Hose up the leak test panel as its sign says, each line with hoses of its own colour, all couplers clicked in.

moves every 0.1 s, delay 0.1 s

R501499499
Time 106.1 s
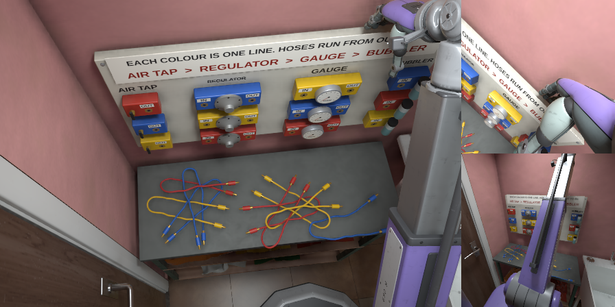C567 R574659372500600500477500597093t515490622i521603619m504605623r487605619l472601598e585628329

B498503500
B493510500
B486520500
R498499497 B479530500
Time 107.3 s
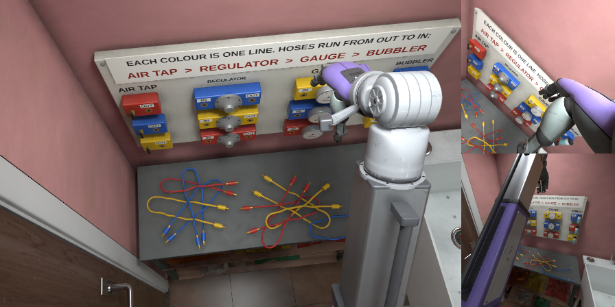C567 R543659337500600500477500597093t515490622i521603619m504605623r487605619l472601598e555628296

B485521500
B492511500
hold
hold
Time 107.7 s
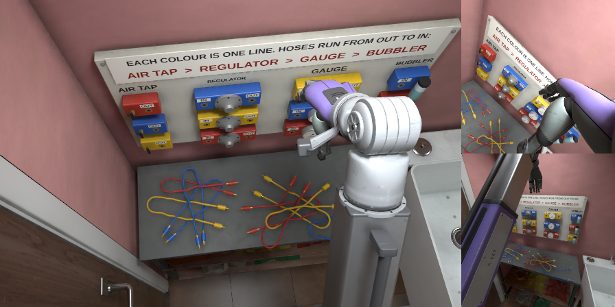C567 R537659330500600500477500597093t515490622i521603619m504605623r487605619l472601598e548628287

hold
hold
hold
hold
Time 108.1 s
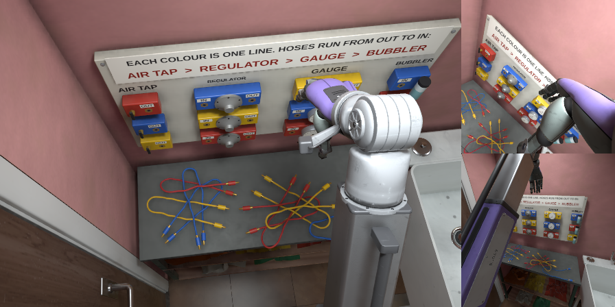C567 R537659331500600500477500597093t515490622i521603619m504605623r487605619l472601598e548628288

hold
R501496499e500497500
R501489499e500489500
R501480500e499481501
R501477500e500477500
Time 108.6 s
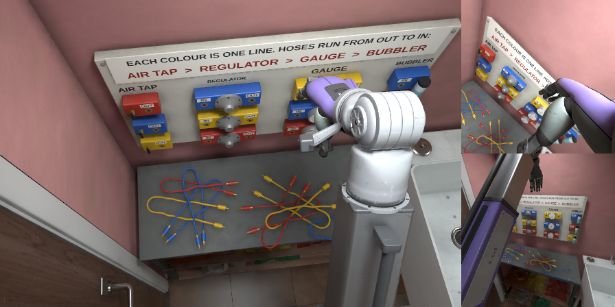C567 R537656330500600500477500597093t515490622i521603619m504605623r487605619l472601598e548626287

R501480499e500481500
R501486499e500487500
hold
hold
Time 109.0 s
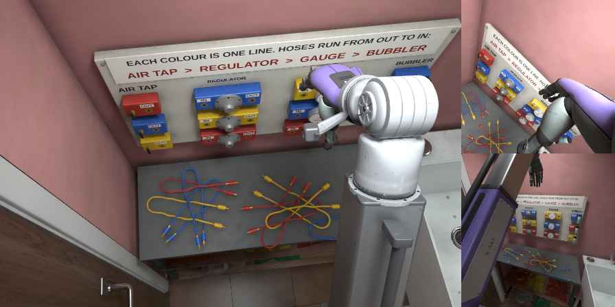C567 R537649331500600500477500597093t515490622i521603619m504605623r487605619l472601598e548618288

hold
hold
Ri498500500m500487501r500495501l500499500
Ri496500500m500463495r500474502l501486506
Ri495500500m501442477r501442487l504458504
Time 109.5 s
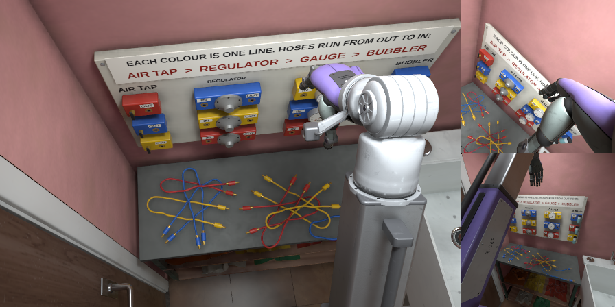C567 R537649331500600500477500597093t515490622i521603619m504602623r487604620l472601599e548618288

Rm502449467r503437465l508440486
Rm502470470r504458462l508449469
Rm501489484r503483471
Rm501497493l503493485
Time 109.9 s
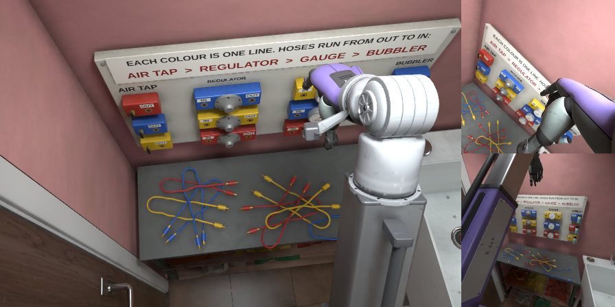C567 R537649331500600500477500597066t515490622i516603619m506540594r490536592l479541590e548618288

Rr500499495l502499494
R502504500501498500500t500503500i500497501r500500497l502499496
R505515503502495498500t500507500i499494502
R510526506503492497500t500510500i499492502
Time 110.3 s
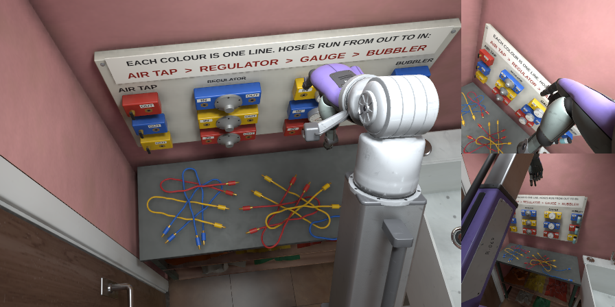C567 R538650331500600500476500597064t515491622i516603619m507537587r491532579l481533573e548618288

R513535509504488496500t500511500i500491502
R516543510505486495500t500511500i500490502
R518548510507484495500t500511500
R519549510507484494500t500510500i500494501
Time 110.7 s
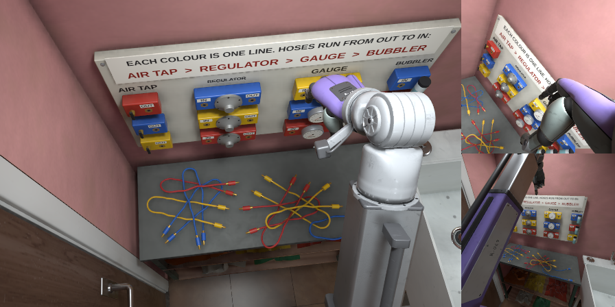C567 R542663334505600506461497592046t515504622i515592622m507537587r491532578l481532571e553631289

R519550509508484494500t500507500i500493501
R519551508508484493500t500506500i500491501
R521551507508484493500t500504500i500490500
R522550506508484493500t500504500i500490500
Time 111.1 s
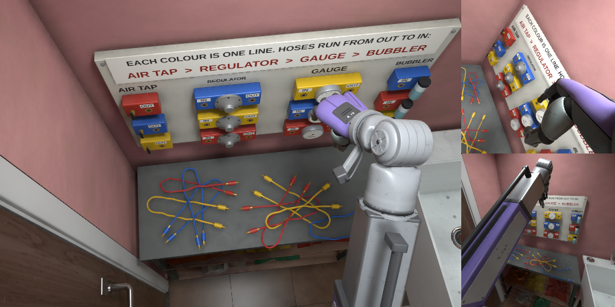C567 R550684339511598518441492580031t515514622i515582623m507537587r491532578l481532571e561652289

R522549505507484493500t500505500i500492500
R523549503507483492500t500506500
R524549501506483491500t500507500i500494500
R526548498505483491500t500507500
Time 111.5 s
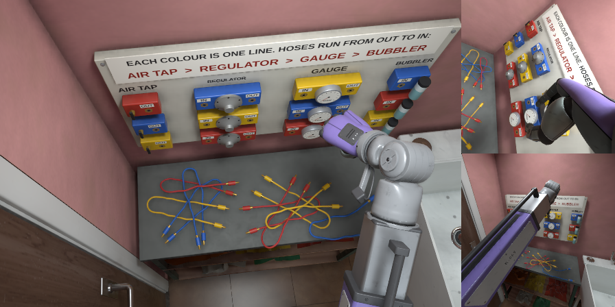C567 R559705341516594531423492563019t515520622i515572623m507537587r491532578l481532571e570671289

R528547496503483492500t500504500
R530546494500483493500t500501499i500497499
R531544492497483494500t500502500i499500500
R533544491494483495500i500501500
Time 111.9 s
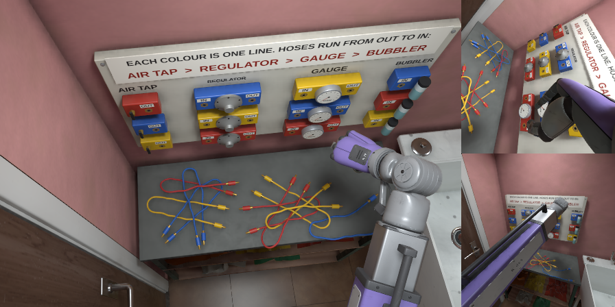C567 R570724340517590539410498543011t515526622i515567623m507537587r491532578l481532571e581687290

R534542491492483497500
R533540492490484498500
R529535493490486500500
R525530494491489501500
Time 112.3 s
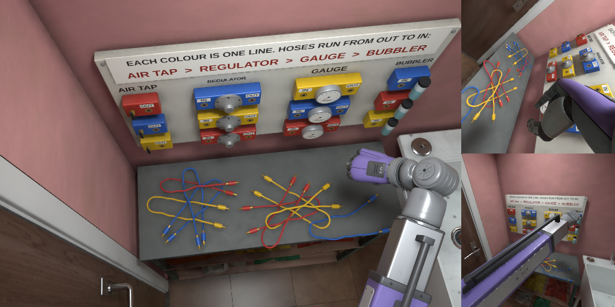C567 R583742337512593534402506520010t515527622i515567623m507537587r491532578l481532571e595699295

R520524496493491502500
R514517497495494501500
R506509499
hold
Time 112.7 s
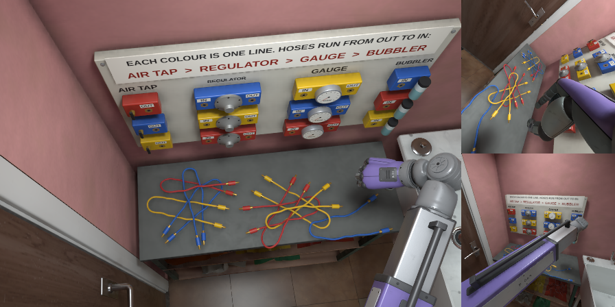C567 R592753335506596526400505506010t515527622i515567623m507537587r491532578l481532571e605706301

R499499499499500500500
hold
hold
hold
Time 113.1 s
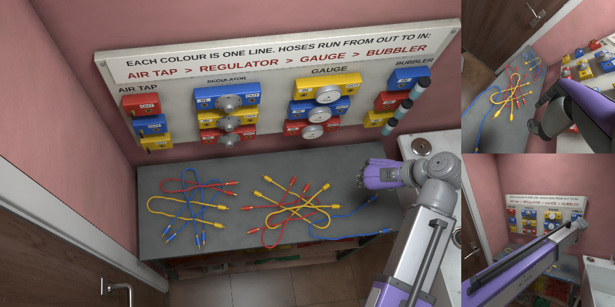C567 R592754334506597525400505505010t515527622i515567623m507537587r491532578l481532571e606707302

hold
hold
R500498499
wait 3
R501499496501502500500
R502500493502505499500
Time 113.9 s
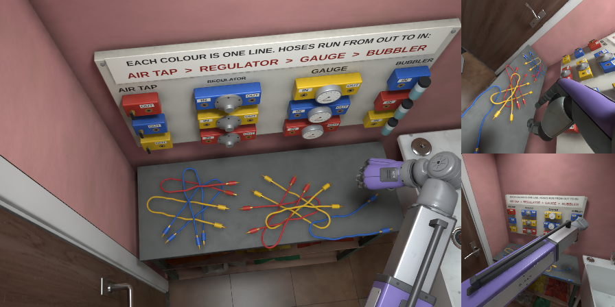C567 R592753334506597525400505506010t515527622i515567623m507537587r491532578l481532571e606707302

R505510495502508499500
R507523501503511498500
R510535505504515498500
R512541506504517497500
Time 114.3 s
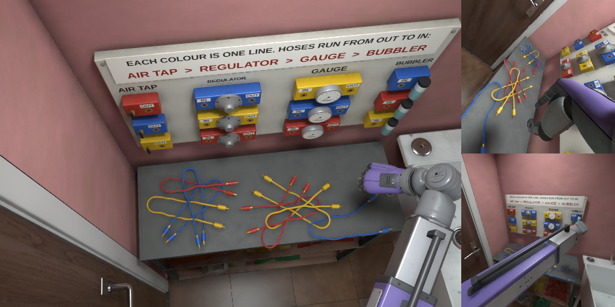C567 R594759334511596527402506518010t515527622i515567623m507537587r491532578l481532571e605710297

R515544505505518497500
R515543504505518496500
R515542502506518496500
R514539501506517496500
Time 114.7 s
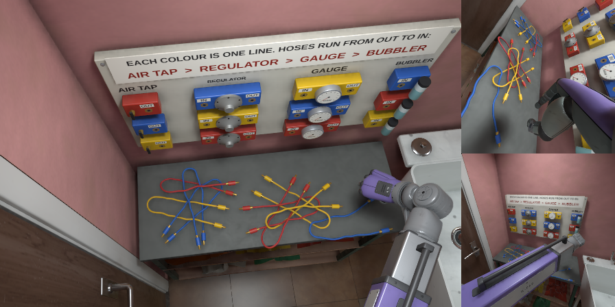C567 R601777336522593528410508542010t515527622i515567623m507537587r491532578l481532571e604725292

R514536501506517496500
R513533501506518495500
R511530501507518495500
R510529501507517495500
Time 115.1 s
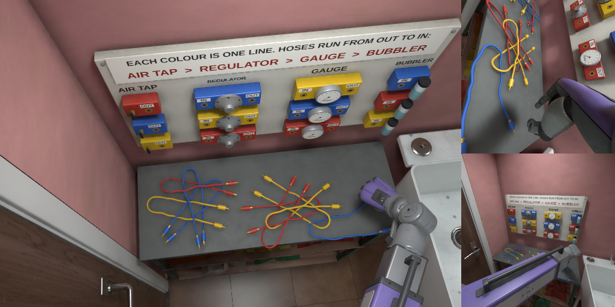C567 R607791336534589529423509564010t515527622i515567623m507537587r491532578l481532571e602738286

R509525502507515496500
R508522503506513496500
R507520503505509497500
R507518504503506498500
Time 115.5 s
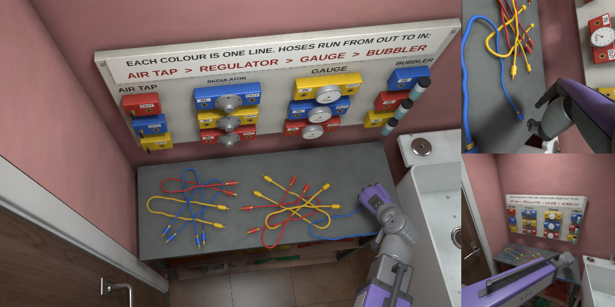C567 R611801337545585528438506578010t515527622i515567623m507537587r491532578l481532571e597749282

R505511503502504499500
hold
hold
hold
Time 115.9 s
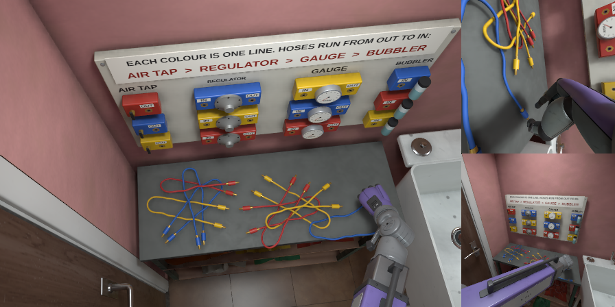C567 R613805338547584528442505581010t515527622i515567623m507537587r491532578l481532571e597754282

R500506503
R500514506500500499500
R502520509500501499500
R504521508
R506520508
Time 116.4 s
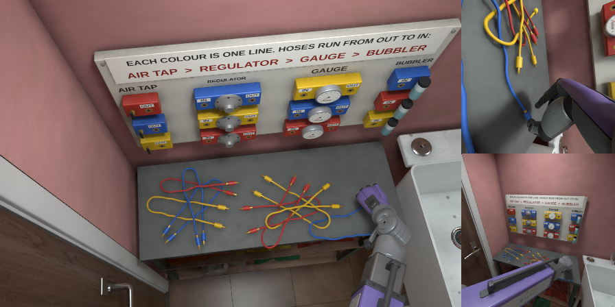C567 R613810341548583528442506582010t515527622i515567623m507537587r491532578l481532571e597758284

R507517506
R507514505
R506510503
R505510502
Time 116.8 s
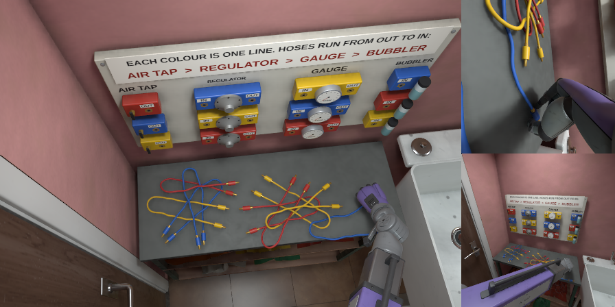C567 R615817343548583528443505582009t515527622i515567623m507537587r491532578l481532571e599764287

hold
hold
R505504502
R507500504
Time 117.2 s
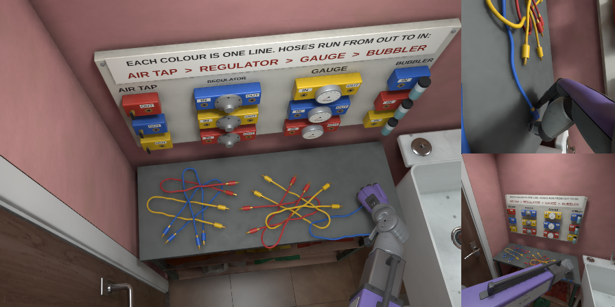C567 R616817344548583529443504582009t514528622i515567623m507537587r491532578l481532571e600765287

R506501504
R503503502
R501504500
Ri500501500
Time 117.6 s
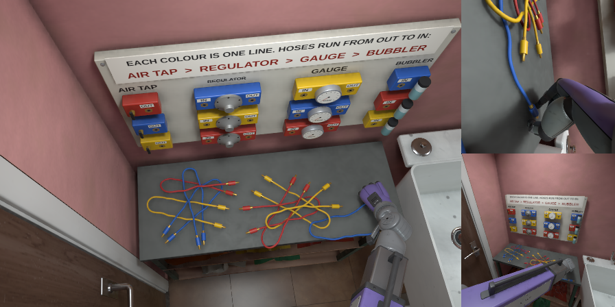C567 R618817345548583529443505582009t515528622i515567623m507537587r491532578l481532571e601764288

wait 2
Rt500504500i500499500
Rt500506500
Ri500498500
Rt500506500i500497500
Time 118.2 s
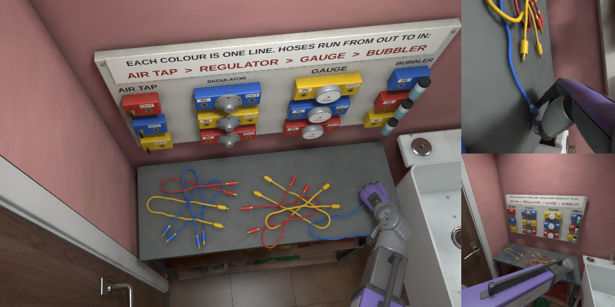C567 R618817345548583529443505582007t514530622i515567623m507537587r491532578l481532571e601764288

Rt501505500
Rt501505500i501495500
Rt501505499i501494499
Rt501506499
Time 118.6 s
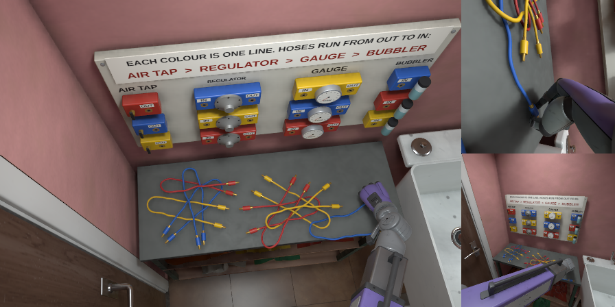C567 R618817345548583529443505582001t514535623i515567623m507537587r491532578l481532571e601764288

Ri501495499
Rt501502500i501497500
Rt502508496i501491498m500499499r500499498l501500498
Rt503518491i503480495m500498496r500499496l502499497
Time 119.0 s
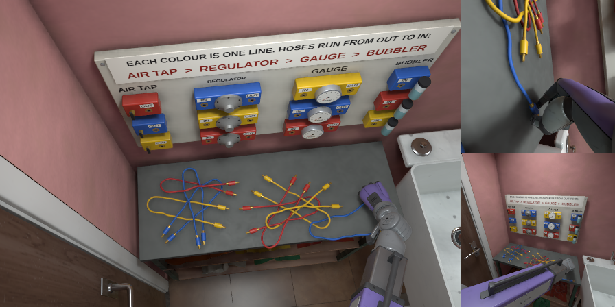C567 R618817345548583529443505582000t514539622i515567623m507537587r491532578l481532571e601764288

Rt504526486i505471490r500499496l502499496
Rt503523488m500498496r500499496l502499496
Rt503521489i505472491m500498496r500499496l502499496
Rm500498496r500499496l502500496
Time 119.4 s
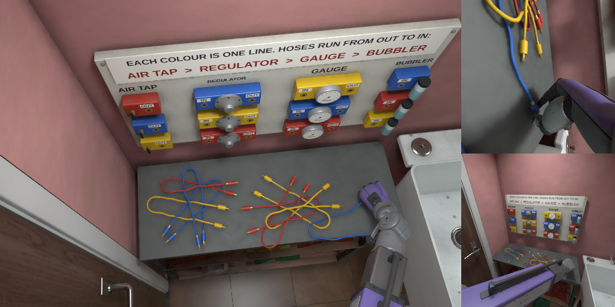C567 R617817345548583529443504582000t515542620i515566623m506536584r492531574l482531567e601764288

Rm500498496r500499496l501500496
Rm500498496r500499496l501500496
hold
Rt502516493i504479494m500499497r500500497
Rt500505498i501493499m500500499r500500501l500500501
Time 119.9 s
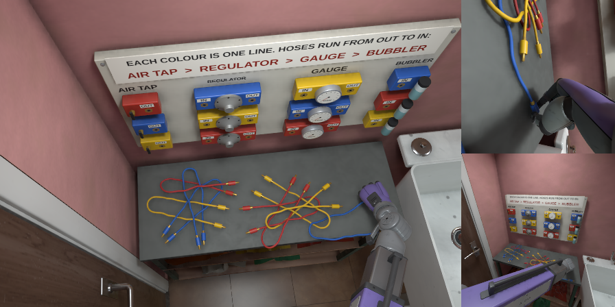C567 R617817345548583529443504582000t515542620i515566623m506535581r492529569l483530560e601764288

Rt500499500i500501500m500500501l500500502
hold
Ri500501500
Rt500500499i500501500
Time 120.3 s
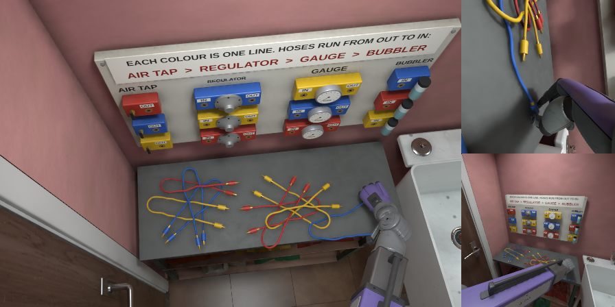C567 R618817345548583529443504582000t515540621i515568623m506535581r492529570l483530561e601764288

Rt500499499i500502500
hold
R500504500
R497505498
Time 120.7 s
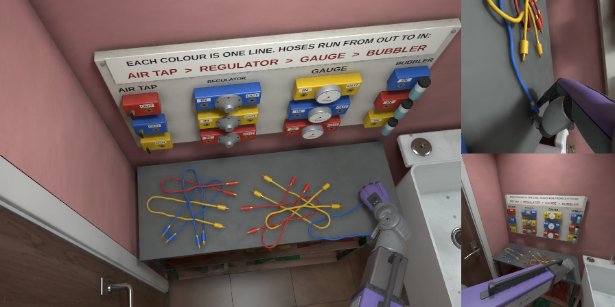C567 R618817345548583529443504582000t515539620i515568623m506535581r492529570l483530562e601764288

R494505495i500502500
R494506495
hold
R498505499i501501500
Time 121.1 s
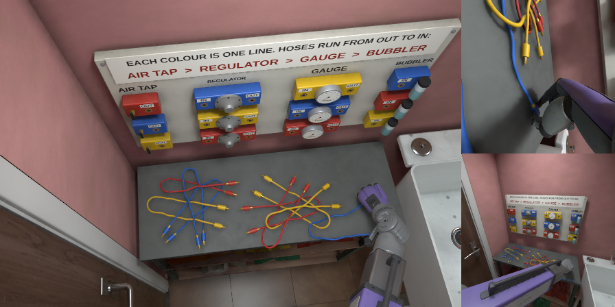C567 R616817343548583529443504582000t515539620i515569622m506535581r492529570l483530562e600764287

hold
hold
Rt500495502i501505501m500501505r499502508l499503509
Rt500499502i500501501
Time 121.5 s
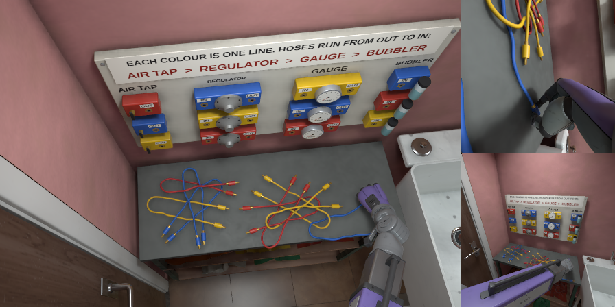C567 R616817343548583529443504582000t515539620i515569622m506535582r492529571l483530562e599764287

Ri500499501m500501504
Rt500502501i501496500r500501501
Rt500503500i501494499
Rt501504500i501493499
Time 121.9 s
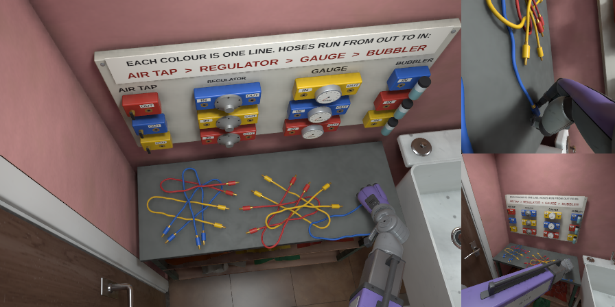C567 R616817343548583529443504582000t514537622i515568623m506536586r491531579l482533570e599764287

Ri501494500
Rt501504500i501496500
Rt501505500
Ri501494499
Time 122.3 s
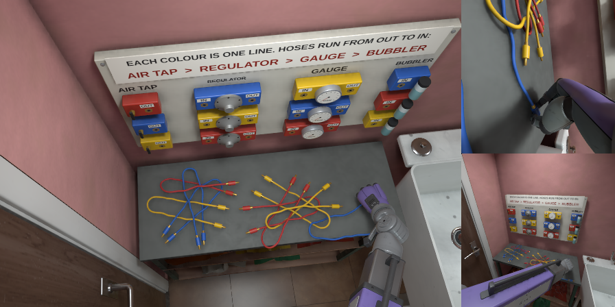C567 R616817343548583529443505582000t514539623i515568623m506537587r491532578l482533570e599764287

Rt502503499
Rt502505498i501495500
R501506500t503516493i502484497m500498497r500499497l501499498
Rt505526487i505474493m500498496r500499496l501499496
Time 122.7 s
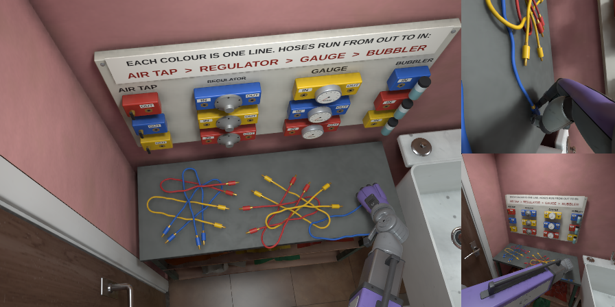C567 R616817343548583529443505582000t514539623i515567623m506537587r491532578l482533570e599764287

Rt505528485i505469490m500498496r500499496l502499496
Ri505470490m500498496r500499496l502499496
Rm500498496r500499496l501500496
Rm500498496r500499496l501499496
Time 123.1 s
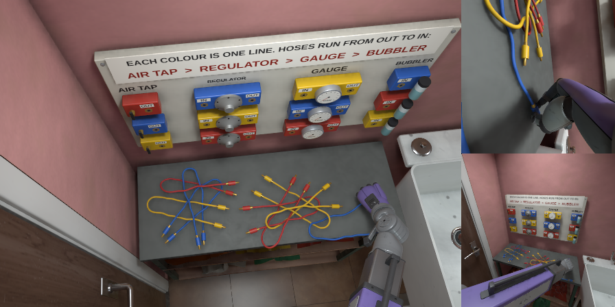C567 R615817344548583529443504582000t515542621i515566623m506537584r492530574l483531565e599764287

Rm500498496r500499496l501499496
Rm500498496r500499496l501500496
R501504499499500498500
R501500499502500495500m501499496r500499496l500500498
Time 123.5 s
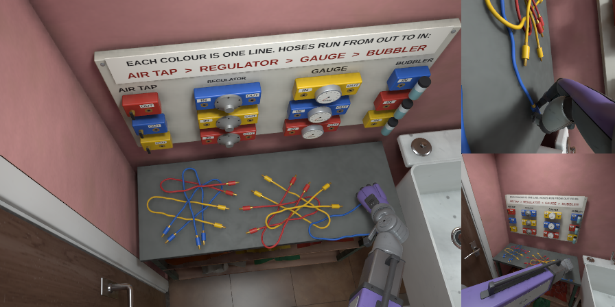C567 R615817344548583529443504582000t514543621i515566623m506536581r492529569l484531559e599764287

R501494499504499491500
R500486499506499487500m500499496r500500496l500500499
R499478500507499484500t503520490i503478494m500499496r500500496
R499472501507498483500t502512495i501487497m500499496l500501499
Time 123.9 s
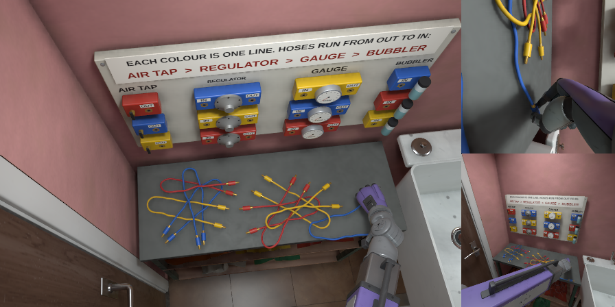C567 R616813344558573535443507582000t514542621i516566623m506536578r492528566l484531557e596764284

R501467502506498482500m500499496r500500497
R501463503506497481500m500499496
R501459505505496481500
R502456505503496481500m500499497
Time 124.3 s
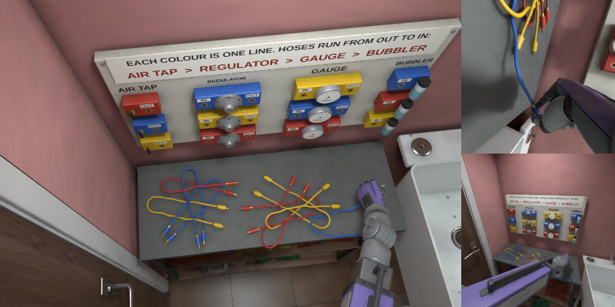C567 R617799345573553542443515581000t515542621i515566623m507535573r492528564l483531556e589759281

R502453506502496481500t502513494i503484497m500499498l501500501
R501451507502495481500t502516493i503481496m500499498
R500448507501494481500t502519491i503478494m500499498
R499446507500494481500t503523489i503477494
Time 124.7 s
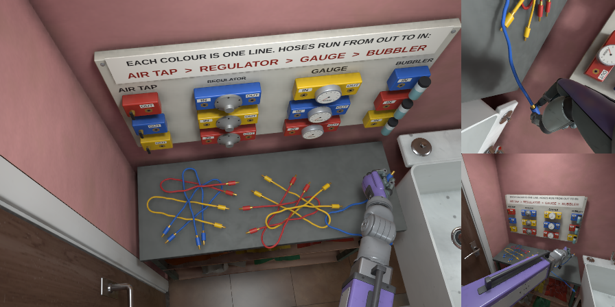C567 R618779348581532549443528577000t515541622i516565623m507533571r492528564l484531556e585748281

R497445508499493481500t504525487i504475492
R495445508499493482500t504528485i505472491
R494446508498493484500
R492446508498492484500
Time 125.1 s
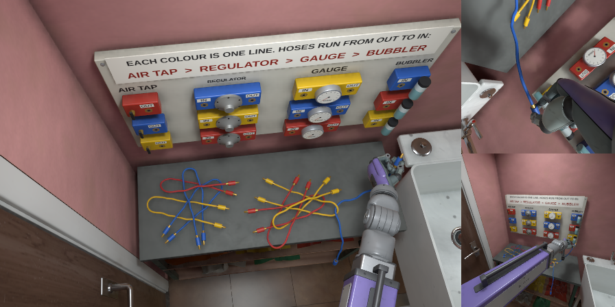C567 R616756352582512556445544571000t515542622i515565623m507533570r492528564l484531556e582735282

R489446508497492485500
R487448508496492485500
R484448508494492485500
R479449509492491485500
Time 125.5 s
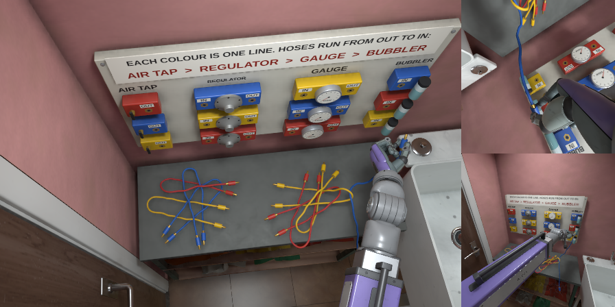C567 R611734355576499565448559562000t515542622i515565623m507533570r492528564l484531556e579720283

R474455508491491487500
R471461508489491487500
R469472508488492488500
R467484507486492489500
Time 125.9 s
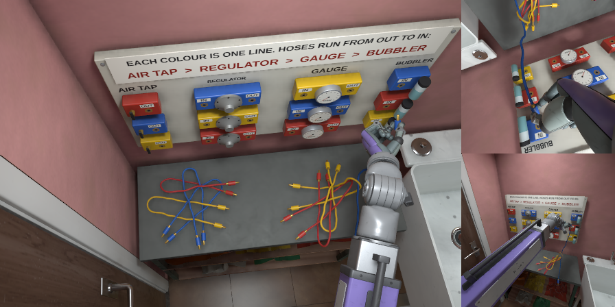C567 R600717359567496574454576546000t516542622i515565623m507533570r492528564l484531556e573703287

R468497506485493490500
R470509505485493490500
R473518505485493490500
R476525505485494489500
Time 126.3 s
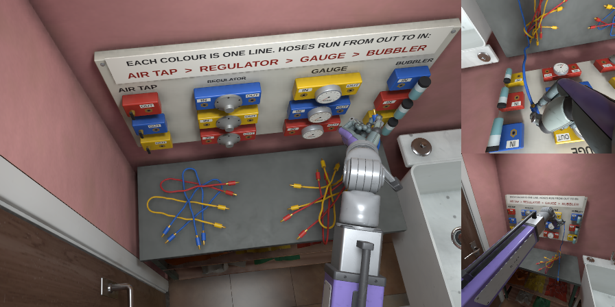C567 R587717362559503581463590524000t516542622i515565623m507533570r492528564l484531556e563696293

R480528506486495489500t501527485
R483528508487496489500
R486523510490497490500
R490518512493499492500
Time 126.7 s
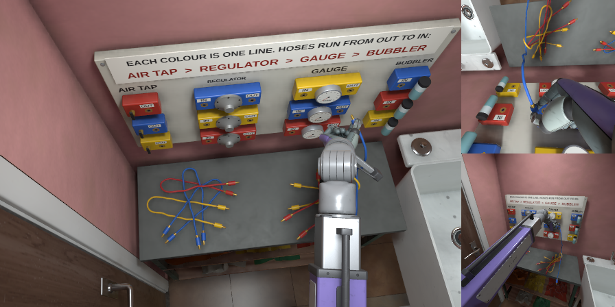C567 R579729366555510583477597504000t515542622i515565623m507533570r492528564l484531556e555701300

R494511511495500495500
R498504506t501521489i504479494
Rt499513494i502488497
R500498499500500500500
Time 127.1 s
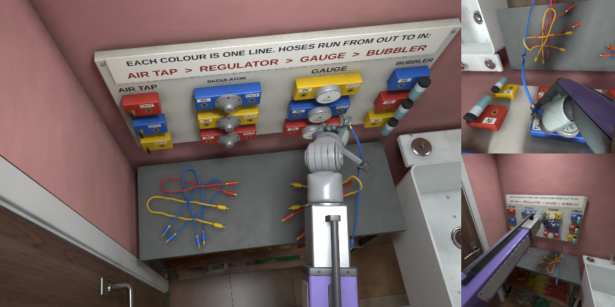C567 R577733369555511583483598498000t515542621i516566623m507533570r492528564l484531556e550704306

R500499499t499512495i501486497
Rt499511495i502485497
hold
hold
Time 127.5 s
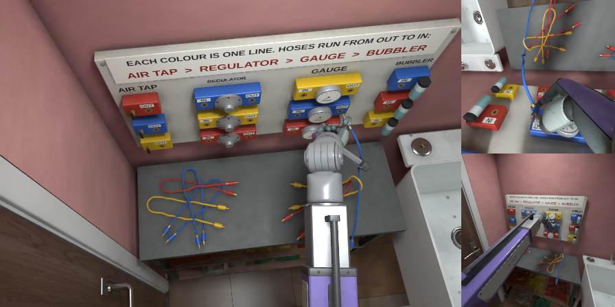C567 R576733369555511583483599498000t514543621i515567623m507533570r492528564l484531556e550704306

R501499499
hold
R501499499
R501499499
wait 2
R502489494
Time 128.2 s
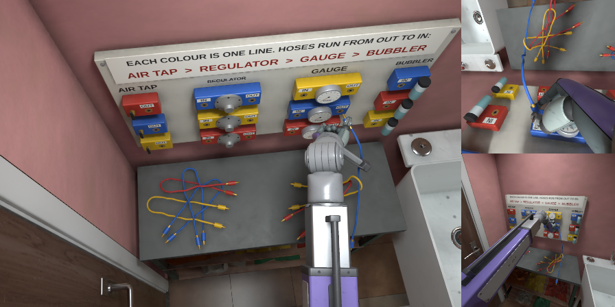C567 R577733369555511583483598498000t514542621i515567623m507533570r492528564l484531556e550704306

R503479489500500499500
R504469487500500498500
R504465488499499498500t500514494i503481496
R504462489499499498500t500516493i503478495
